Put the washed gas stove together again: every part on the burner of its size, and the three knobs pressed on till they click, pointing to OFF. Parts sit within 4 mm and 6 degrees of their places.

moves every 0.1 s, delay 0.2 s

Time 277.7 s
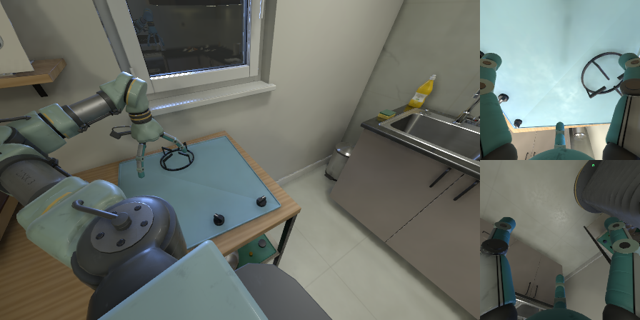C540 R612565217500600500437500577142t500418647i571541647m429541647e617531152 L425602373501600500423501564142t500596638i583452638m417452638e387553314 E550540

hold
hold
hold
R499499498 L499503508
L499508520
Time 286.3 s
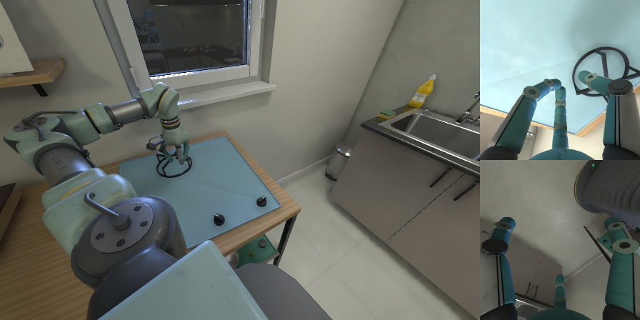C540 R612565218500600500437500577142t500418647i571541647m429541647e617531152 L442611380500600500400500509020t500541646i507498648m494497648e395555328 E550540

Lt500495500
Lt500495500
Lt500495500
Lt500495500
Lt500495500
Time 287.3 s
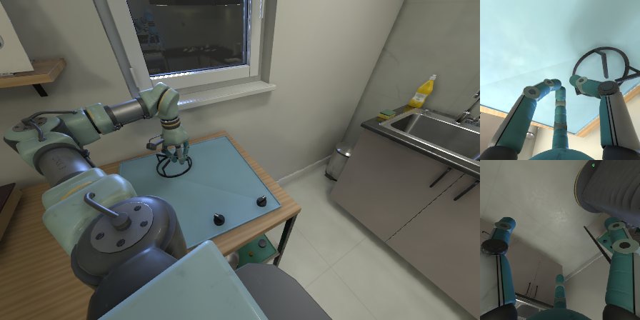C540 R612565218500600500437500577142t500418647i571541647m429541647e617531152 L442611380500600500400500509010t500525647i507498648m494498648e395555328 E550540

Lt500494500
Lt500494500
Lt500494500
L497500502500503500500t500494500
L490502509500511500500t500494500
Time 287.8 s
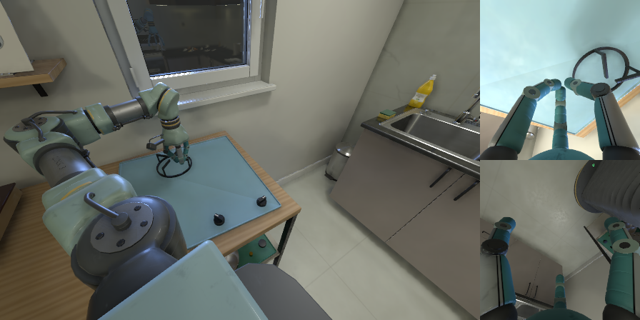C540 R612565218500600500437500577142t500418647i571541647m429541647e617531152 L442611380500600500400500509004t500516647i507498648m494498648e395555328 E550540

L480507521500523500500t500494500
L467512536501537500500t500494500
L459516546501549500500t500505499i506496498m494496498
L456517549501556500500t500514499i513492499m487492499
L460515544501556500500t500522499i520488499m480488499e515500518
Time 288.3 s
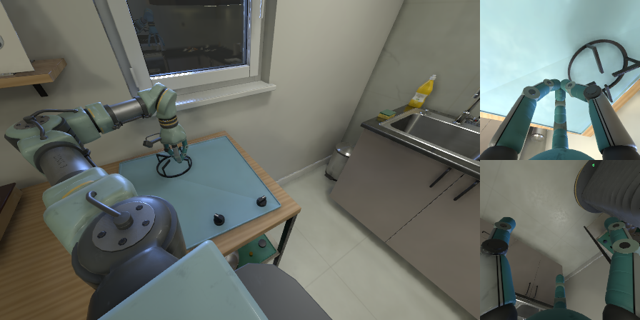C540 R612565218500600500437500577142t500418647i571541647m429541647e617531153 L438613385500600499403500526000t500509648i507497648m493497648e395554329 E550540

L468512534501549500500t500526500i524486500m476486500e514503517
L477508524501537500500t500527500i525485500m475485500
L486504514t500527500i526485500m474485500
L492501506t500527500i526485500m474485500
Lt500528499i525485499m474485499
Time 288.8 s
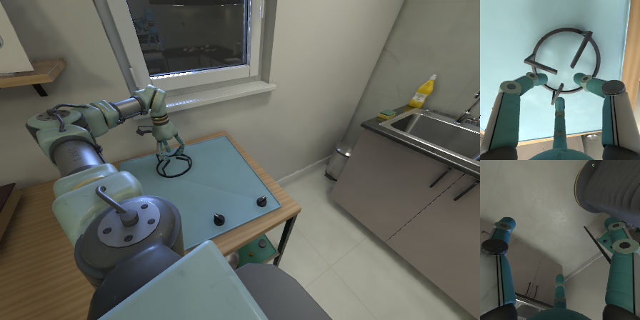C540 R612565218500600500437500577142t500418647i571541647m429541647e617531152 L424619400501600499439501579056t500537647i531482647m470482647e400554334 E550540

L498499500t500528499i525486499m475486499
Lt500525496i524486495m476486495
Lt500523492i522487490m478488490
Lt500516492m486492492
hold
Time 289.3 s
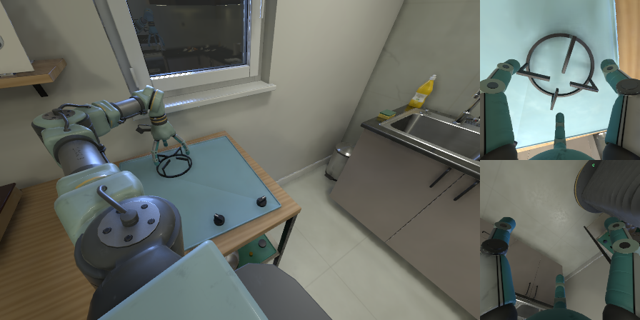C540 R612565218500600500437500577142t500418647i571541647m429541647e617531152 L422620402500600500447500585142t500580646i569460646m431460646e401554335 E550540

Lt500504497
Lm499499499
hold
hold
hold
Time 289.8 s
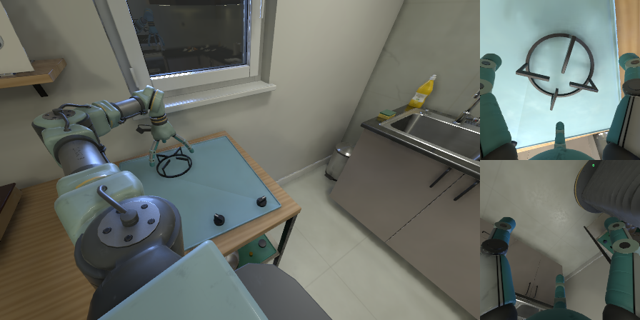C540 R612565218500600500437500577142t500418647i571541647m429541647e617531152 L422620403500600500447500585142t500596638i583452637m417452638e401554335 E550540

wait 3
L500502498500501500500
L501507498
L501517498500501501500
L501524499
L501530499
L500532499
L500530499
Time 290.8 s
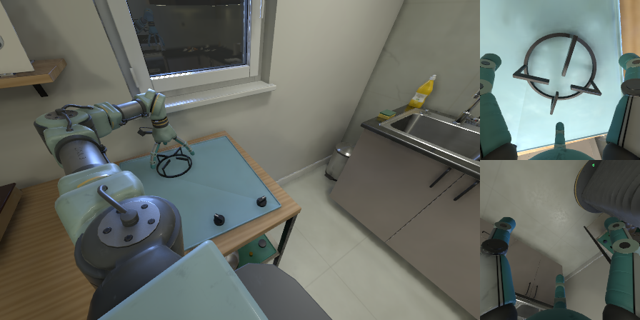C540 R612565218500600500437500577142t500418647i571541647m429541647e617531152 L422624402500600500448500585142t500596638i583452637m417452638e402554336 E550540

L500526498t500495503i498502502m504502503
L500519499t500494504i497502503m504503504
L500512498
Li497502503
Lt500496502i493504504m508505504
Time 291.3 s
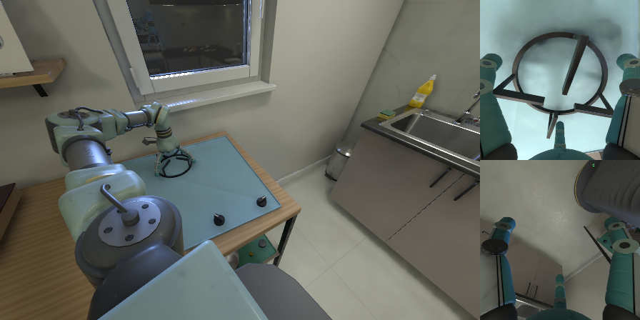C540 R612565218500600500437500577142t500418647i571541647m429541647e617531152 L422635402499600500448500585142t500593640i582453639m419453640e404556338 E550540

Lt500500501i498501501m501500500
L500499499t500498501i497502502m505503503
Lt500497502i498501502
Lt500495502
Lt500496502i497502502m502501501
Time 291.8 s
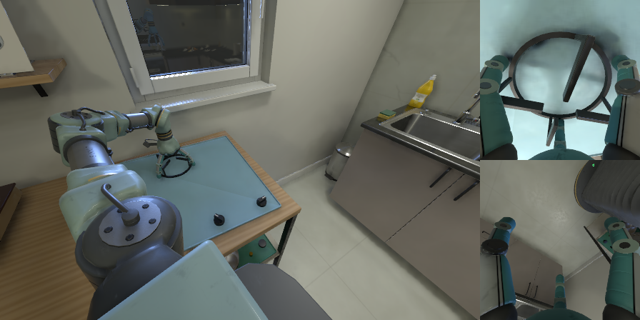C540 R612565218500600500437500577142t500418647i571541647m429541647e617531152 L422637402500600500448500585142t500589643i577456642m424456643e404556338 E550540

Lt500497502i496503503m501500500
Lt500502499i495503503
Lt500498501m506503503
Lt500487504i482510506m520512507
Lt500477507i468518508m533519509
Lt500474506i463521507m537521508
Lt500474506
hold
Lm536521507
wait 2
